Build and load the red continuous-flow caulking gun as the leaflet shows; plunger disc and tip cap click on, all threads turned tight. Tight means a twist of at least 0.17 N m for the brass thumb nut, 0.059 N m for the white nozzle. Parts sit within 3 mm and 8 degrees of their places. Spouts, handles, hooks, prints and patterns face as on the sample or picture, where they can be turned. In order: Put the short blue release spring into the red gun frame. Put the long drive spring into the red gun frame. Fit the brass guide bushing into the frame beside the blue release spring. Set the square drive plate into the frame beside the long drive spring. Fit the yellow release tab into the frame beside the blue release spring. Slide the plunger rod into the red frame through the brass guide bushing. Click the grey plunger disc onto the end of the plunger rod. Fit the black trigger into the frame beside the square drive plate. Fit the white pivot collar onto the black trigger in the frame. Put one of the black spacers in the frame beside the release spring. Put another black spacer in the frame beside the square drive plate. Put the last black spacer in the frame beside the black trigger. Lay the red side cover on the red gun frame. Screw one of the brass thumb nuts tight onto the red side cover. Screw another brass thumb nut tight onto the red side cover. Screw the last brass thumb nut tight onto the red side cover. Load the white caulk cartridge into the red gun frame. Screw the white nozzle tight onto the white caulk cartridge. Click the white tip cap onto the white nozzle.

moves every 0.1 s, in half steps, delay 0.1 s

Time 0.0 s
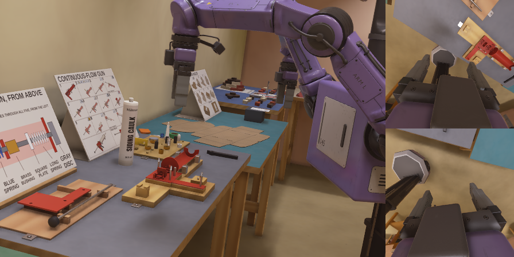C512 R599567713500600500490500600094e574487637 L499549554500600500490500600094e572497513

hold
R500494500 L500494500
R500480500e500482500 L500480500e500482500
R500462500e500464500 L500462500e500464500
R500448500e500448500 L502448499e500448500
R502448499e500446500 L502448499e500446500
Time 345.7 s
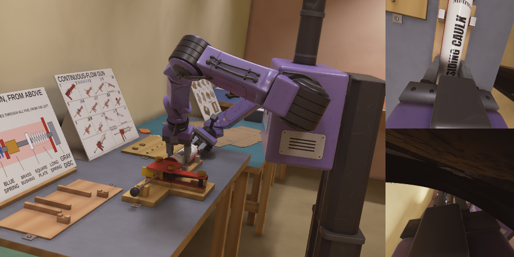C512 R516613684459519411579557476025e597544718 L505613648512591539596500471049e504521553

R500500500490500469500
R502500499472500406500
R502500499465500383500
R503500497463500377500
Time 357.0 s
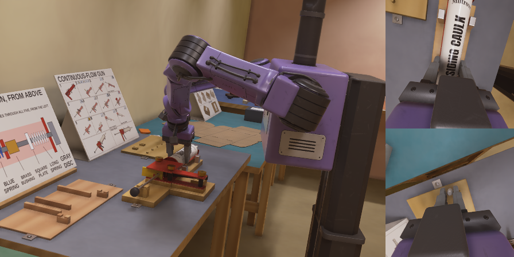C512 R504619751516594530589500454019e573538719 L505612648512591539595500470048e504521553

hold
hold
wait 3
R500492500
R500482497
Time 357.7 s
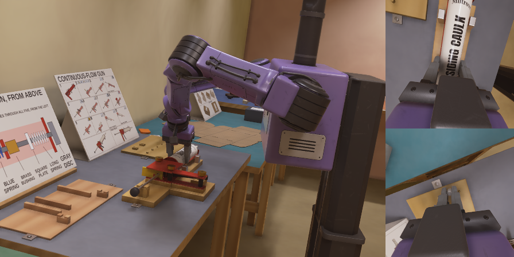C512 R505619751516594530589500454012e573538719 L505612648512591539595500470048e504521553

R502470493494500502500
R506462485488498505500
R511464475476498509500
R516470466467496514500
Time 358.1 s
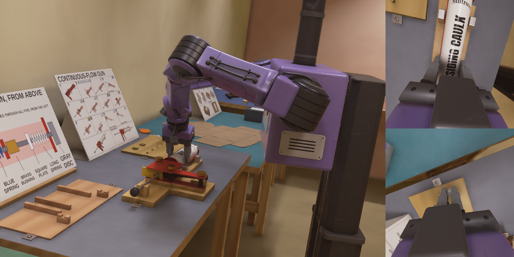C512 R505614749514595527589500455012e576538720 L505612648512591539595500470048e504521553

R519478461460496515500
R520484458457496517500
R521490457456496516500
R521492457457496517500e546510499
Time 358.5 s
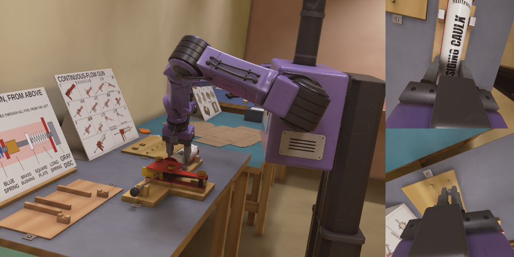C512 R508610743504600505590498457012e585540720 L505612648512591539595500470048e504521553

R521494457457496517500e544506497
R521494457456496519500
R521496457454496517500
R523496455454496517500
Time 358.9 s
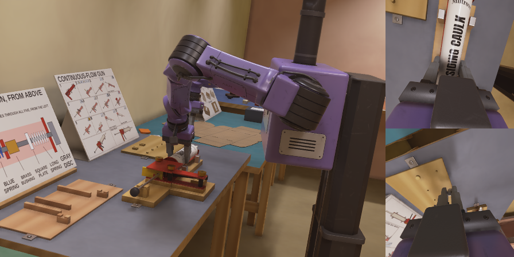C512 R512610735494598479592497460012e592542719 L505612648512591539595500470048e504521553

R521496454454496517500
R520498452456496519500
R521498454456496519500
R521500454456496519500
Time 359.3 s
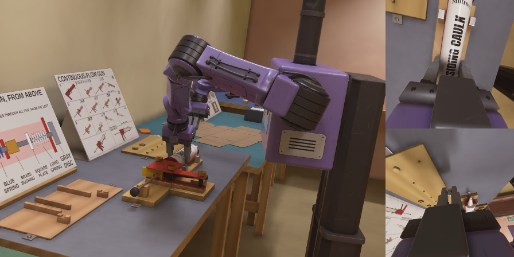C512 R515609727485588454593497463012e598544718 L505612648512591539595500470048e504521553

R521500454454496517500
R520502455456496516500
R518502456456496516500
R520504458457496517500
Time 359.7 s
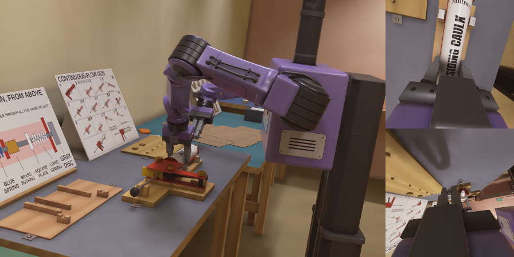C512 R519609720478571433594497466012e601546717 L505612648512591539595500470048e504521553

R518504456457496517500
R520506458460496518500
R517508458462496516500
R515510459465496514500
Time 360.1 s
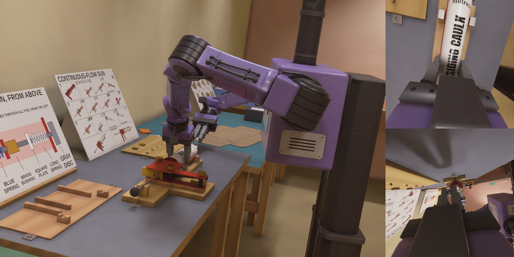C512 R522610712474549417595499469012e600546717 L505612648512591539595500470048e504521553

R510512465475498510500
R508510475484498506500
R504506486493500504500
hold
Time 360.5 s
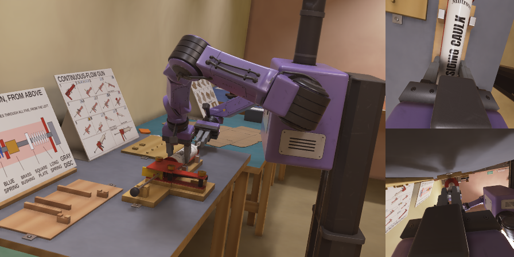C512 R524612707472535410596500470012e598547718 L505612648512591539595500470048e504521553

hold
hold
L500500500500500500490
hold
hold
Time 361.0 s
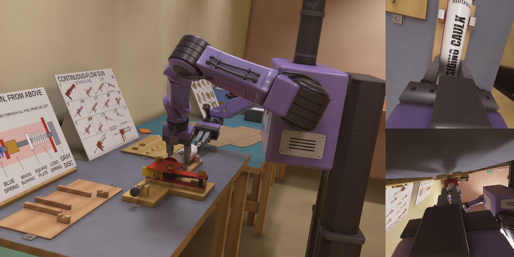C512 R524612707472534410595500470012e598547718 L505612648512591539595500470048e504521553

hold
R500500497
R498500494
R497500487
R495500481
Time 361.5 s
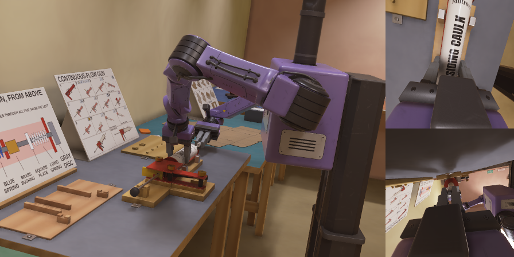C512 R524612706472534410595500470012e598547718 L505612648512591539595500470048e504521553

R495500478
R495500481
R496500485
R495500488
